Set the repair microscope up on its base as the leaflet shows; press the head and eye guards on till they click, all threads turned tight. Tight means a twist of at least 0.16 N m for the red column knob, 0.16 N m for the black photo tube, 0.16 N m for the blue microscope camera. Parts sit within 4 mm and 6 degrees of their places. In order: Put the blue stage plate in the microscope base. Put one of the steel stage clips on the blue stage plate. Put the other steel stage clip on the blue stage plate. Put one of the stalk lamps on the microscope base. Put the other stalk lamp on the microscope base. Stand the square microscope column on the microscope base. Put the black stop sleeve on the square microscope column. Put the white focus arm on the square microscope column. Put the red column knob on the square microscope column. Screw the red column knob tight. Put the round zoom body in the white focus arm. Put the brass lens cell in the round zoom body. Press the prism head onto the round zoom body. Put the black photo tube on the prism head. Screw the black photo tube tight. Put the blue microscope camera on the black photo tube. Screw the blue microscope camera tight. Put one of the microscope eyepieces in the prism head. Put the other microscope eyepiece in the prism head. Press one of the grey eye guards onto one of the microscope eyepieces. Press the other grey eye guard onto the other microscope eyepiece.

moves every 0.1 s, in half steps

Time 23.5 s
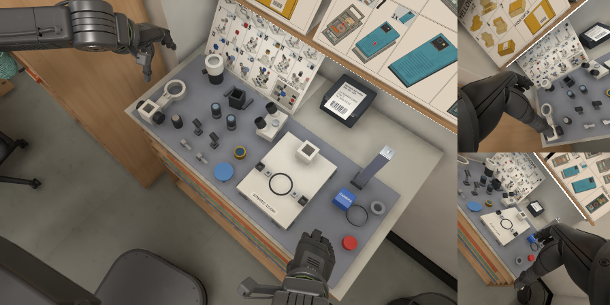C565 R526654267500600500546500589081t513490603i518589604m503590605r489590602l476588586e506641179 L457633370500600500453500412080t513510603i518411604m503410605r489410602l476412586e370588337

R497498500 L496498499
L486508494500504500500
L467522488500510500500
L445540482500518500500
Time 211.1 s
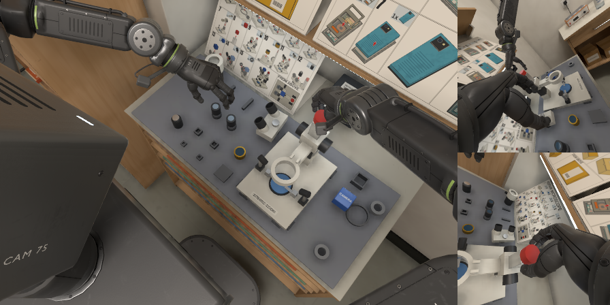C565 R547657345500600500479500598042t513512604i520566606m505567606r492534555l482533550e570579258 L485652355524597490410526534059t513497604i520425606m505425605r492466555l483467550e384592364

R502498496501394502500
R501500494500384504500
R500498496502382503500
R496498498502412503500
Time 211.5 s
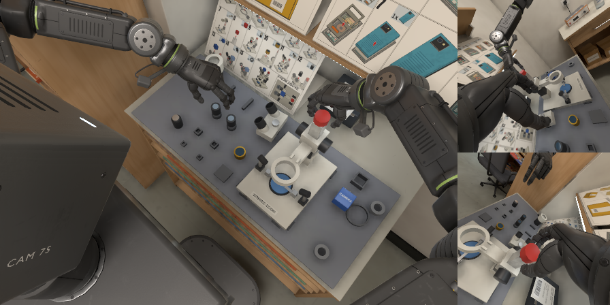C565 R548656345500600499420500560042t513512604i520566606m505567606r492534556l482533550e570597260 L485652355524597490409526534059t513497604i520425606m505425605r492466555l483467550e384592364

R494498499502450503500
hold
hold
hold
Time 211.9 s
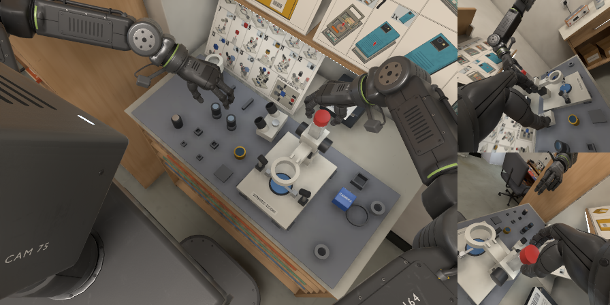C565 R547656345499600500413499548042t513512604i520566606m505567606r492534556l482533550e568600263 L485652355524597490410526534059t513497604i520425606m505425605r492466555l483467550e384592364

hold
Rt500505500i500494500m500495500
R501500497499502498500
R500498496499504498500t500505500i500494500m500494500
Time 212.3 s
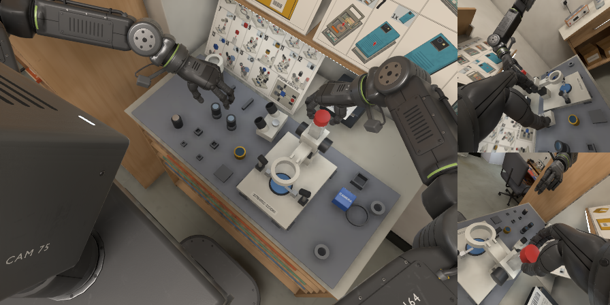C565 R547656345499600499413499549034t513516604i520562606m505562606r492534556l482533550e568600264 L485652356524597490410526534059t513497604i520425606m505425605r492466555l483467550e384592364

R500498496502512499500t500504500i500493500m500494500
R500498496502546499500t500504500i500493500m500497500e518482468
R501500494502582499500i499497499m500498499
R501500495501604502500t502513497i499495498m500495497r500500498l500500498e524438455 Le503498501
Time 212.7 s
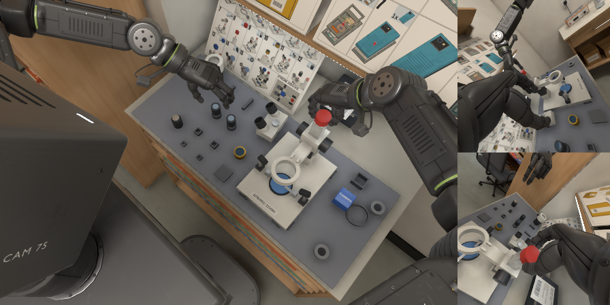C565 R548656346500600500426501567031t512516605i521558606m505561606r492534556l482533550e570597259 L485652356524597490410526534059t513497604i520425606m505425605r492466555l483467550e384592364

R501500494504610502500t503521494i498491497m500491496l501500498
R500498496504604502500t504521494i499490497m499490497r500500497
R497498495502598503500t503520495i498488497m499488497l501501498e496442498
R496498493502594503500r500500498e498488501
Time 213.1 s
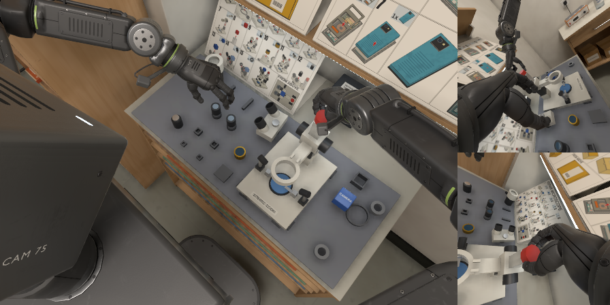C565 R548657345500600500478500598028t512519604i521559605m505560605r492534553l483533548e571583256 L485652355524597490410526534059t513497604i520425606m505425605r492466555l483467550e384592364

R498498497504602502500r500500498l500500498
R501498497506614501500t503520494r500500498l500500498
R502498499506622499500
R500498500504626500500r500500498l500500498e467508565
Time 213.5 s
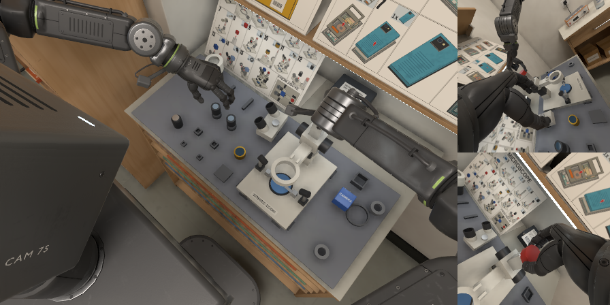C565 R547657345499600502548499588028t513518604i520559605m504560605r492534551l482533545e571587258 L485652355524597490410526534059t513497604i520425606m505425605r492466555l483467550e384592364

R499498498504626500500e447476586
R499498498502624499500e426448602
R498498497499624498500r500501498l500501499e406432607
R500498496499626498500e389430606
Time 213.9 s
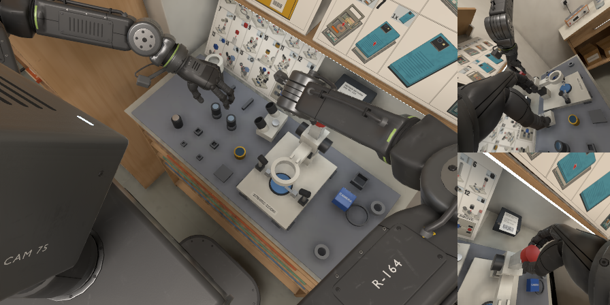C565 R547657345500600503594499534028t513518604i520559605m504559605r492534549l482534544e560581274 L485652355524597490410526534059t513497604i520425606m505425605r492466555l483467550e384592364

R500496496499626498500e384448597
R500496496501620497500e387466583
R498496497501584497500m501490496r499501499l500501499e417482556
R499496498502546499500
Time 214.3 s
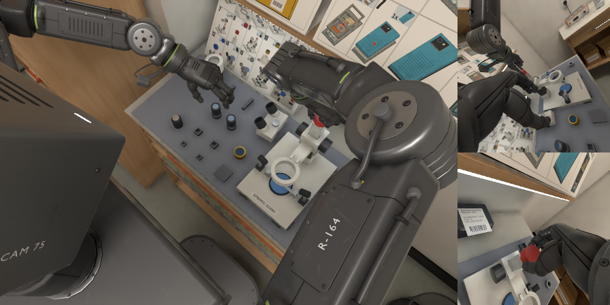C565 R547657345502600503596499474028t513518604i520559605m505560605r492535547l482535543e543573288 L485652356524597490410526534059t513497604i520425606m505425605r492466555l483467550e384592364

hold
R500496496
hold
hold
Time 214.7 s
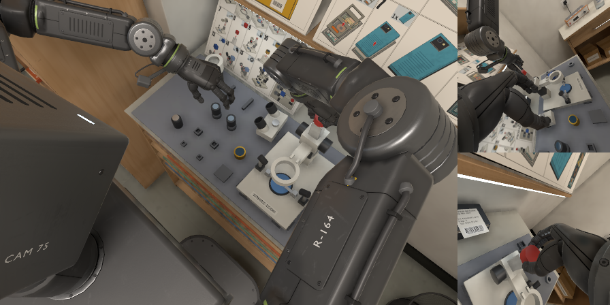C565 R547657345502600503595499470029t513518604i520558605m506560605r491535547l482535543e541573289 L485652355524597490410526534059t513497604i520425606m505425605r492466555l483467550e384592364

R500496496500496500500t501511498i499494499m500495499
R500498496498486501500t500499500i500499500m500499500e508504498
R501498494497454499500i500501500m500501500e535502476
R501498497499418498500t500499500i500502500m500501500
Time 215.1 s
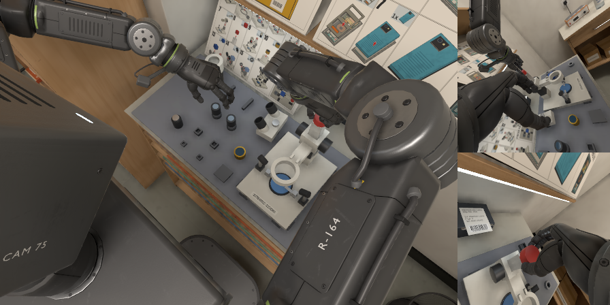C565 R548657345502600502599498485032t513516604i520560606m506561605r491535547l482535543e543573288 L485652356524597490410526534059t513497604i520425606m505425605r492466555l483467550e384592364

R501498497499392498500t499499500i500502500m500502500e564486444
R500498496500380500500t499498500i500503500m500503500e583504428
R499498494500376500500t499496500i500506500m500505500r500500502l500499503e600534411
R500498496500374500500t500497500r500499503
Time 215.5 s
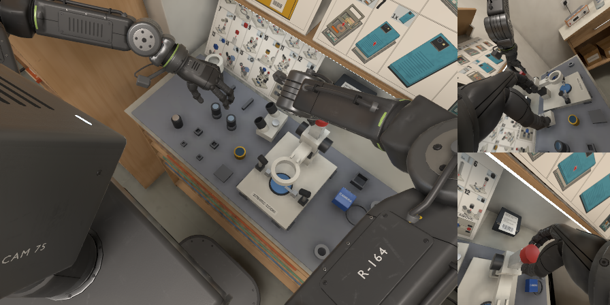C565 R547657345500600502586499551039t513513604i520564606m506565606r491535548l482535544e556573276 L485652355524597490410526534059t513497604i520425606m505425605r492466555l483467550e384592364

R501498497502376499500i500503500r500498504l500498505
R501498497502376499500r500499505l500499503e559514420
R499500494500376500500l500500503e545514432
R499500494500376500500l501500501e533512447
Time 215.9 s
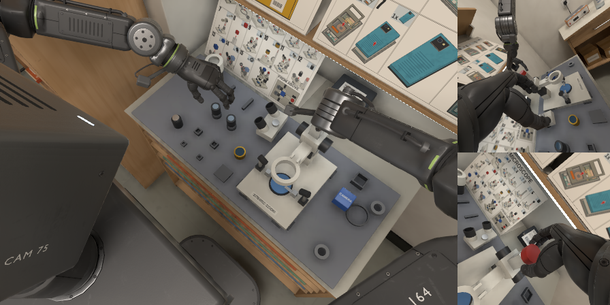C565 R547657345500600501539499592042t513512604i520566606m506566606r491534553l481533548e566576263 L485652355524597490410526534059t513497604i520425606m505425605r492466555l483467550e384592364

R501498494501388502500r500500502l501500501e518504468
R503496501503404501500l501500501e518526475
R503494505504414500500e525574473
R502496503503408501500r500500501l500500501e527622474
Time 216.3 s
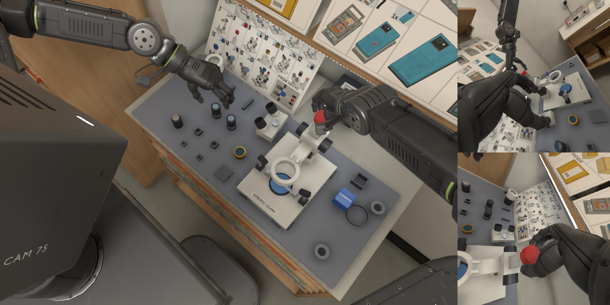C565 R547657346500600500474500596042t513512604i520566606m506567606r491534555l482533549e570580258 L485652355524597490410526534059t513497604i520425606m505425605r492466555l483467550e384592364

R502498496501396502500
R503500493501384502500
R500500496502380503500
R496498498502408503500
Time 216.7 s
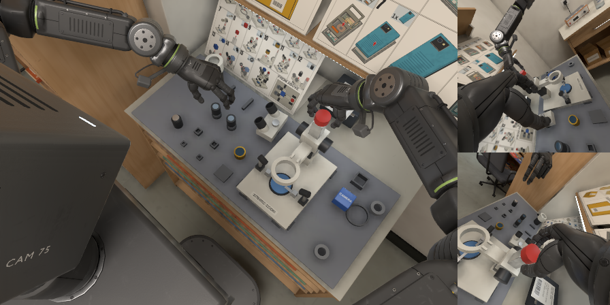C565 R548657345500600499421500561042t513512604i520566606m506567606r491534555l482533550e570599259 L485652355524597490409526534059t513497604i520425606m505425605r492466555l483467550e384592364

R494498499502448503500
hold
R499498494500494500500
hold
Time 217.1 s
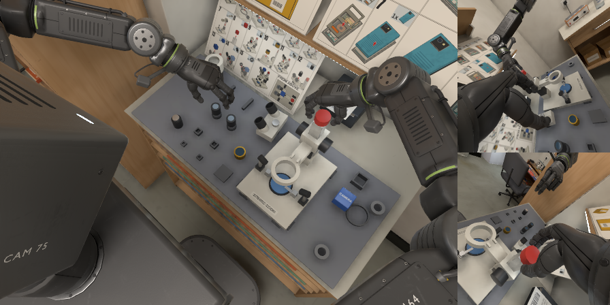C565 R547657345499600500412499548042t513512604i520566606m506567606r491534555l482533550e568602263 L485652355524597490410526534059t513497604i520425606m505425605r492466555l483467550e384592364

hold
Rt500505500i500495500m500495500
R500500500500502500500i500494500
R501500497500506500500t500505500i500494500m500494500
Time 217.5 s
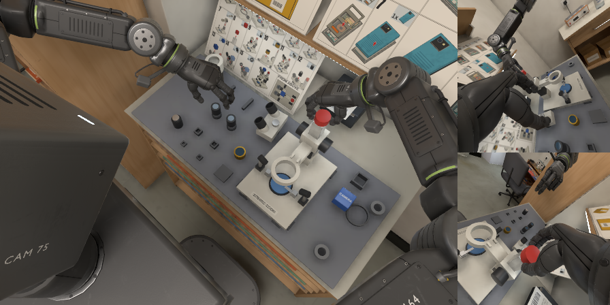C565 R547657345499600500413499549034t513516604i520561606m506562606r491534555l482533550e568602263 L485652355524597490410526534059t513497604i520425606m505425605r492466555l483467550e384592364

R501498497500514500500t500504500i500493500m500494500e505488492
R500498496500548500500t500499500i500493500m500494500
R501498497502584499500t500504499i499497499m500497499
R501500495502606499500t502515497i499495498m499494497r500500498l501500499
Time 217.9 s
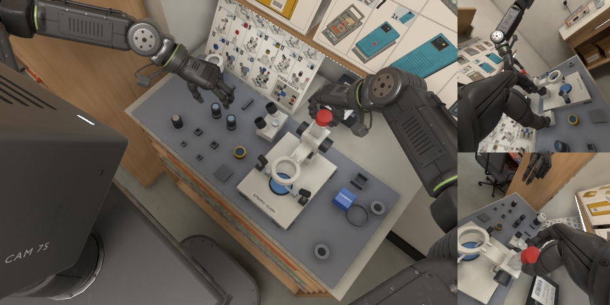C565 R548657346500600499432501573030t512516604i520557606m506560606r491534555l482533550e570598259 L485652355524597490410526534059t513497604i520425606m505425605r492466555l483467550e384592364

R501498495503610501500t503525494i498492497m499491496l501500498e515422467
R499498494504606502500t503524493i499490497m499489496r500500497
R497498495505602504500t502523493i498487496m500486495l500500498e500448493
R497498495505600504500r500500498l500500498
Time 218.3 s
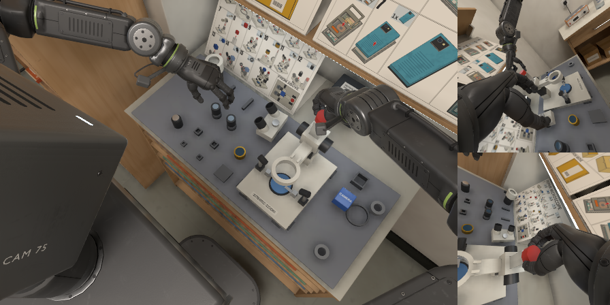C565 R547657345500600500480500598027t513519604i520558605m505561605r492534553l482533548e572586255 L485652355524597490410526534059t513497604i520425606m505425605r492466555l483467550e384592364

R500498496504610502500r500500498
R503496498504620500500r500500498l500500498
R502496499506628499500
R502496499506630499500r500500498l500501498e462510572
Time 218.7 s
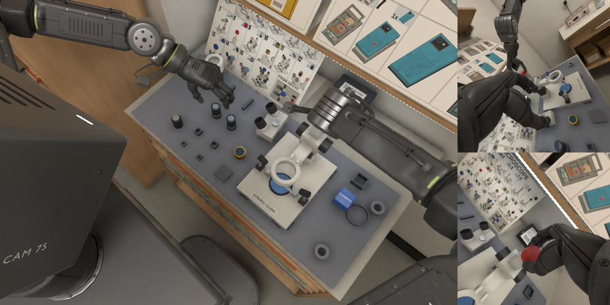C565 R547657345499600501545500589028t513519604i520558605m506560605r492534551l482533545e570589259 L485652356524597490410526534059t513497604i520425606m505425605r492466555l483467550e384592364

R501498497504630500500e441470595
R501498497502626499500e423438604
R500496496501606497500i498488497r500501498l500501499e419436594
R501496494501584497500e429448572
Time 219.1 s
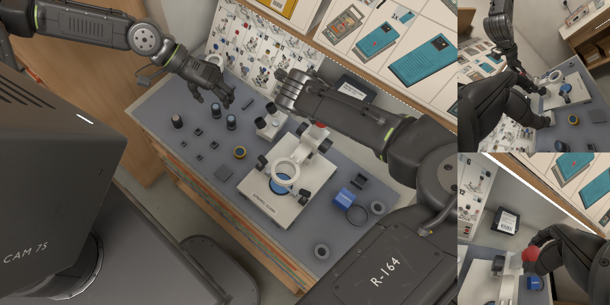C565 R547657346500600503593499538028t513519604i520558605m506560605r492534549l482534544e560582274 L485652356524597490410526534059t513497604i520425606m505425605r492466555l483467550e384592364

R501496494501566497500e435460559
R501496494499558498500t502518495i499489497m499488496r500501499l500500499e439466549
R500496496499556498500t502515497i499491498m499490497e439474547
R500496496500554500500t502515496r500501499e443482542
